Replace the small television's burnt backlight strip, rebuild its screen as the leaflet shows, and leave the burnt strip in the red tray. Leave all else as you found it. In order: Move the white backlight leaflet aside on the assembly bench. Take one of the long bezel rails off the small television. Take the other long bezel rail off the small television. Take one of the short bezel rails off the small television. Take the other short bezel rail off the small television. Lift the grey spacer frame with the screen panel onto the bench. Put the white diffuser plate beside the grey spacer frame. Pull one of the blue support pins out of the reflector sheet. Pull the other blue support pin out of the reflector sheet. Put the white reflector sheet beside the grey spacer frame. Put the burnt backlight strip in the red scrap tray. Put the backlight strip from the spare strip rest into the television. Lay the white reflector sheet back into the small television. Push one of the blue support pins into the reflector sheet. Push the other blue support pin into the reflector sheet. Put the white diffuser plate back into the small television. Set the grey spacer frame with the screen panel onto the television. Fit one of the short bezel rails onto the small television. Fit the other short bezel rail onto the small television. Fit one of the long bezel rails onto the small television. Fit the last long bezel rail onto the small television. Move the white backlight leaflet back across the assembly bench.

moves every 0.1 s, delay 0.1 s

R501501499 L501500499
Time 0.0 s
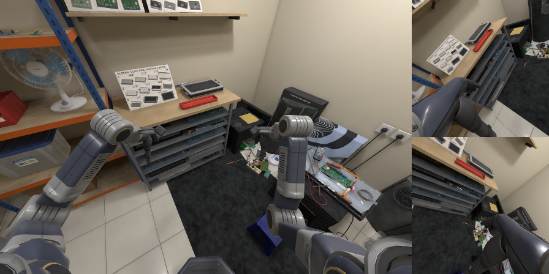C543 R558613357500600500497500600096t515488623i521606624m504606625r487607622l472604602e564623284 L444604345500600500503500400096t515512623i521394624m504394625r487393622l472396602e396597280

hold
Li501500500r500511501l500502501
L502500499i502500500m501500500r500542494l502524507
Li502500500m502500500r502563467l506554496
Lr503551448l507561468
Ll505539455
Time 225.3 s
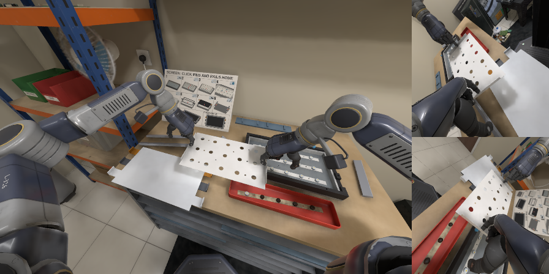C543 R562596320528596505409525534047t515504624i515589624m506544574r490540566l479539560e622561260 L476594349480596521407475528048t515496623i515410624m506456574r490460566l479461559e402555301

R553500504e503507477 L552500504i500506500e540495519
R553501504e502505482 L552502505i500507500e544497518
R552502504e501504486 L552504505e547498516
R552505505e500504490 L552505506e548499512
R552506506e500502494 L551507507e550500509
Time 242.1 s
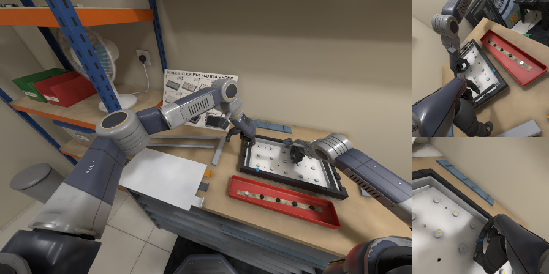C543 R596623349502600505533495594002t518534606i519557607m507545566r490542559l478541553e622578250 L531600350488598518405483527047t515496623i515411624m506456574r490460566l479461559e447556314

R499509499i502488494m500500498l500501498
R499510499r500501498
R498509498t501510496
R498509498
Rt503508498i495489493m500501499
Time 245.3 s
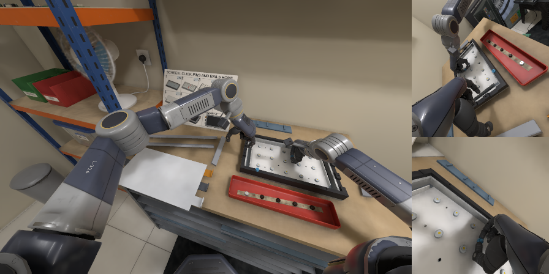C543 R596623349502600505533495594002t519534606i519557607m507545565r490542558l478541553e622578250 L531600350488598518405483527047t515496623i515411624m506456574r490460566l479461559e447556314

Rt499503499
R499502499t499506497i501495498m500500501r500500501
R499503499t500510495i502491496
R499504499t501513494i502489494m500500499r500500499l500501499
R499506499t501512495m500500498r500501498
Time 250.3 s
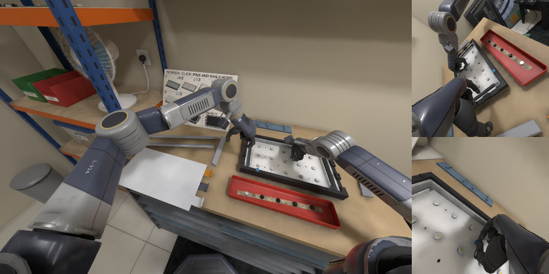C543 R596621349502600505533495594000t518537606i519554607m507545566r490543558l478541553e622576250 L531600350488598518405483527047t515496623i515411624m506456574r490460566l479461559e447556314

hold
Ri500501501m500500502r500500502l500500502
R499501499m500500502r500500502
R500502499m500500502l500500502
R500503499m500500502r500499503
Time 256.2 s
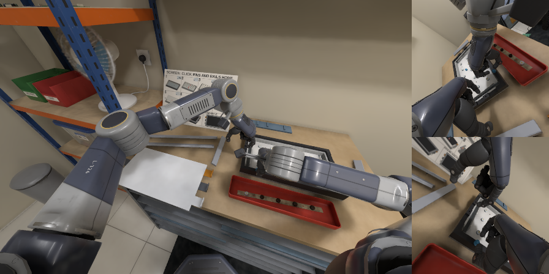C543 R549614328502600505533495594008t517531607i518563608m507544574r490541566l479539560e615571278 L531600350488598518405483527047t515496623i515411624m506456574r490460566l479461559e447556314

R500507500
R500509499
R499507499
R499504499
hold
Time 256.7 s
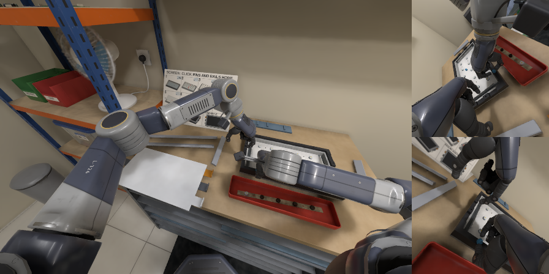C543 R549617328502600505533495594008t517531607i518563608m507544574r490541566l479539560e615573277 L531600350488598518405483527047t515496623i515411624m506456574r490460566l479461559e447556314

hold
R499501499t500504500i500496500
Rt500505500i500495500
hold
Rt500500499i501495500
Rt500498499i500499499
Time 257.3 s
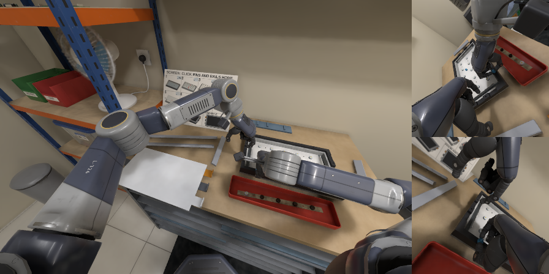C543 R549618328502600505533495594002t517534607i518560608m507544574r490541566l479539560e615573277 L531600350488598518405483527047t515496623i515411624m506456574r490460566l479461559e447556314

Rt500501498i500497498m500500499r500500498l500501498
Ri500498498m500500497r500500497l501500497
Rt501504499l501500497
Ri501497499m500500497r500500497l501500497
Rm500500497r500500497
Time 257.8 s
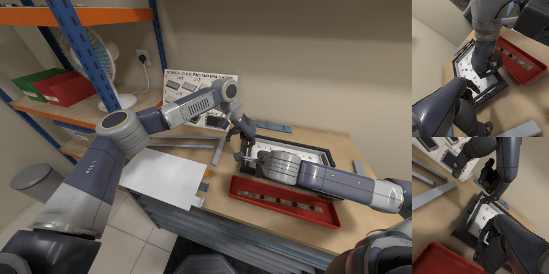C543 R549618328502600505533495594002t517534606i518558607m507544571r490541564l479539557e615573277 L531600350488598518405483527047t515496623i515411624m506456574r490460566l479461559e447556314

Rt500503499m500500497l500500498
Ri500497499m500500497r500500497l500501498
hold
Rm500500497r499501498
R500499499
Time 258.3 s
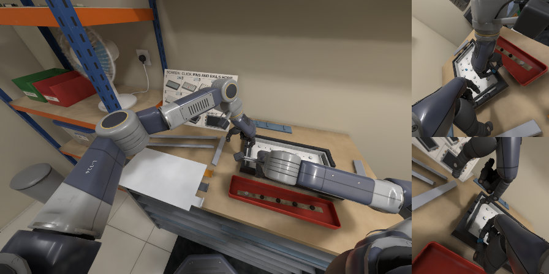C543 R549618328502600505533495594002t518534606i518558608m507544567r491540560l479540554e615573277 L531600350488598518405483527047t515496623i515411624m506456574r490460566l479461559e447556314

R500498499
R499496499
R499494499
R499492499
R500491499
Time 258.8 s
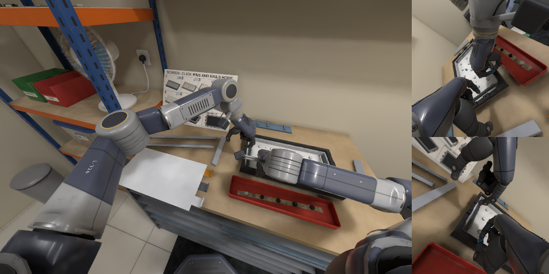C543 R549616328502600505533495594002t518534606i518558608m507544565r490541559l479540553e615572277 L531600350488598518405483527047t515496623i515411624m506456574r490460566l479461559e447556314

R505492501e504492495
R513494504e509491486
R523498508
R532501512
R537503514
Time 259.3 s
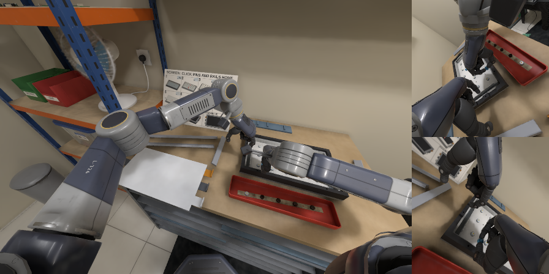C543 R555612330502600505533495594002t518534606i518558608m507544565r490541559l479540553e618569271 L531600350488598518405483527047t515496623i515411624m506456574r490460566l479461559e447556314

R538505515e510500468
R535508513
R530511511
R519515507
R509517503
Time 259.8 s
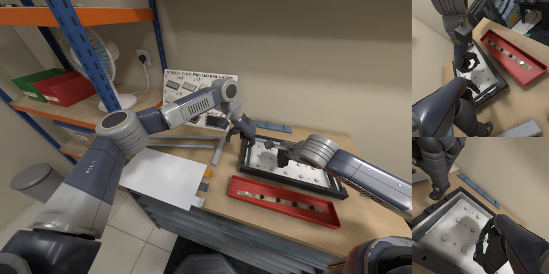C543 R575616338502600504533495594002t518534606i518558608m507544565r490541559l479540553e622572256 L531600350488598518405483527047t515496623i515411624m506456574r490460566l479461559e447556314

R503514500
R500509499
R499504499
hold
hold
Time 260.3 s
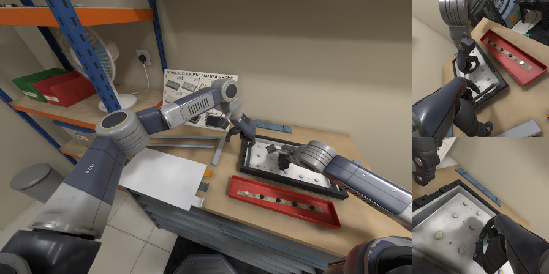C543 R577622339502600505533495594002t518534606i518558608m507544565r490541559l479540553e622575253 L531600350488598518405483527047t515496623i515411624m506456574r490460566l479461559e447556314

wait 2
R499501499
R499502499
R499504499
R499505499
R500504499
R500503499
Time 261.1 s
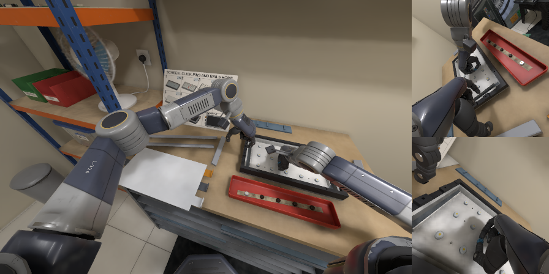C543 R577623339502600505533495594002t518534606i518558608m507544565r490541559l479540553e622576253 L531600350488598518405483527047t515496623i515411624m506456574r490460566l479461559e447556314

hold
hold
hold
hold
R499503499t501506498i501494497m500500501r500501499
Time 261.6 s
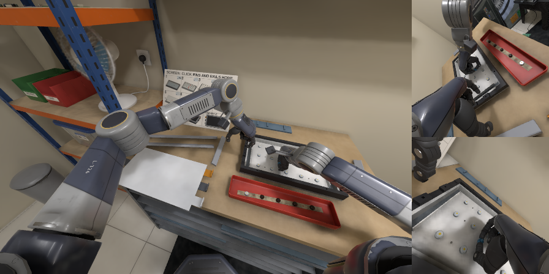C543 R577623339502600505533495594002t518534606i518558607m507544565r490541559l479540553e622577253 L531600350488598518405483527047t515496623i515411624m506456574r490460566l479461559e447556314

R499505499t501510496i502490495l500501499
R499506499t501512495i502488494m500501499r500501498
R499508498r500501498l500501498e500499501
R499509498t502510496m500501498
R500510498
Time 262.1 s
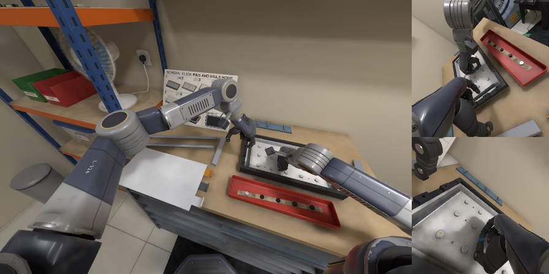C543 R577624339502600505533494594000t517536604i519557607m507545564r490542557l478541552e622577253 L531600350488598518405483527047t515496623i515411624m506456574r490460566l479461559e447556314

R500511498m500500499r500501499
R500511498
R500510498499500500500
hold
hold
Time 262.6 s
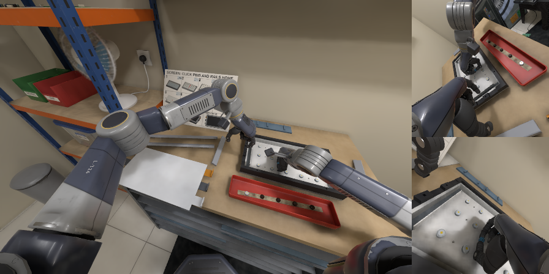C543 R577625340502600506532493594000t518536604i519557606m507545563r490543556l478542551e622578253 L532600350488598518405483527047t515496623i515411624m506456574r490460566l479461559e447556315

Rt501508498i502491497
Rt500507498i501492497
Rt500506499i501492498
Ri500493498
R501509498t500505500
R502510497
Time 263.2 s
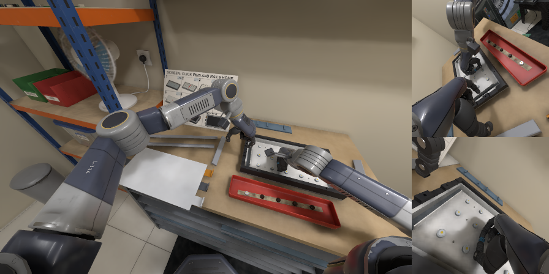C543 R577625340502600506532493594000t518536603i519557606m507545563r490543556l478542551e622578253 L532600350488598518405483527047t515496623i515411624m506456574r490460566l479461559e447556315

Ri501494499
R503510497t500504500
hold
Rt500503500i500495499
R502510497t500501500i500498500
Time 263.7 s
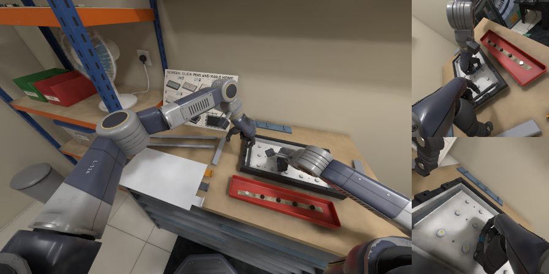C543 R578625340502600506532493595000t518536604i519557606m507545563r490543556l478542551e622578253 L532600350488598518405483527047t515496623i515411624m506456574r490460566l479461559e447556315

Rt500499500i500501500
Rt500497501i500501500
R502508498
R502506498t500498502
R501504498i500500502
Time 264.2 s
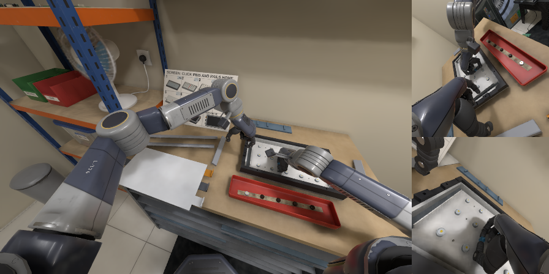C543 R578626339502600506532494594002t518535602i519559604m507545563r490543556l478542551e622578252 L532600350488598518405483527047t515496623i515411624m506456574r490460566l479461559e447556314

R501501498
R501498498t499498502
R501496498i499500502
R500496499i499500501
R499497499
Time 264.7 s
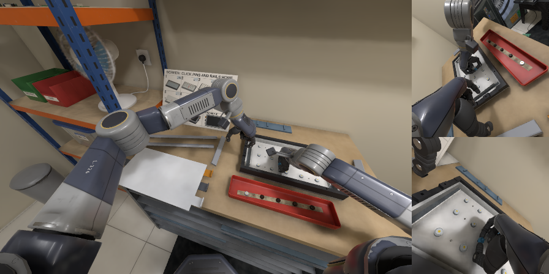C543 R578624339502600505533495594004t518533604i518559607m507545563r490543556l478542551e622577252 L531600350488598518405483527047t515496623i515411624m506456574r490460566l479461559e447556314

Rt500501500i500500499
Rt500501499
hold
hold
hold
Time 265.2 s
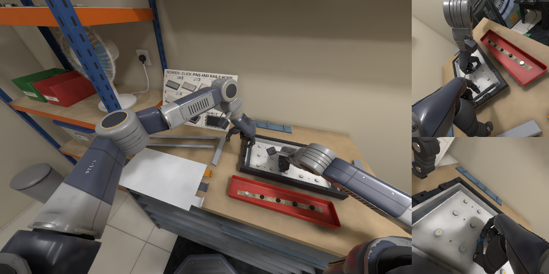C543 R578624339502600505533495594004t517533604i518560607m507545563r490543556l478542551e622576252 L531600350488598518405483527047t515496623i515411624m506456574r490460566l479461559e447556314

Ri500499499
R500501500t500502502i500497501m499499511r500497510l501497508
Rt500503503
Rt500499502i500501501
Rt500501499i500499498m501500500r500501500l500501500
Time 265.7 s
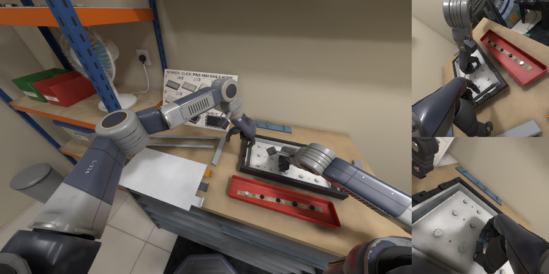C543 R578624339502600505533495594002t517534606i518559608m506543573r490540565l479539558e622576252 L531600350488598518405483527047t515496623i515411624m506456574r490460566l479461559e447556314

Rm500500497r500500497l500500498
Rt501504499i501496499r500500497l501500497
Rm500500497r500500497l501500498
Ri500497500m500500497r500500497l501501498
Rm500500497l500501498
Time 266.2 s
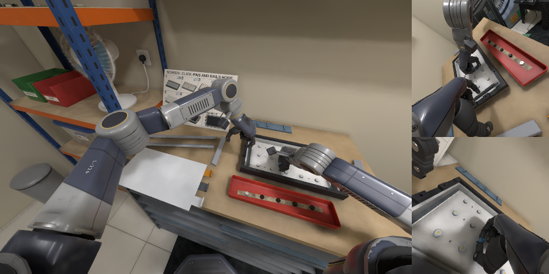C543 R578624339502600505533495594001t518534606i519558607m506544570r490541562l479539556e622576252 L531600350488598518405483527047t515496623i515411624m506456574r490460566l479461559e447556314

R498500500t500503498m500500497r500501497
R497500500l500501498
hold
R498501499
hold
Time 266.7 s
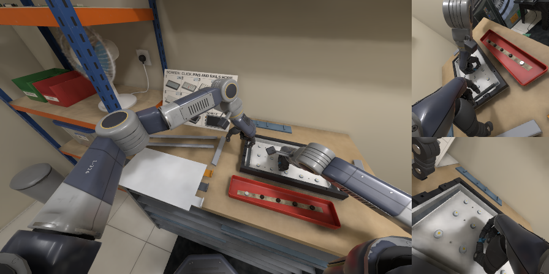C543 R578624339502600505533495594001t517535605i518558608m506544566r490541559l479541553e622576253 L531600350488598518405483527047t515496623i515411624m506456574r490460566l479461559e447556314

hold
hold
hold
hold
hold
R499499499 L497500499
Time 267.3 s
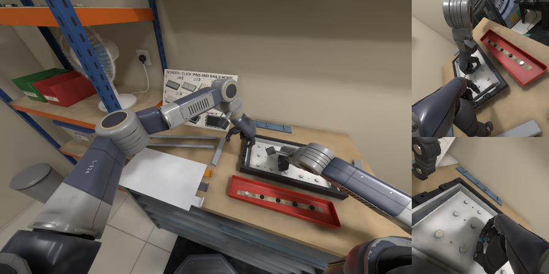C543 R578624339502600505533495594001t517535605i518558608m506544566r490541558l479541553e622577253 L531600350488598518405483527047t515496623i515411624m506456574r490460566l479461559e447556314

R499496499 L495500500
R498489499 L492501501
R497483499e502488504 L489501502
R491482496500500498500e501485510 L487500503
R482483492499500496500e499485519 L486500503
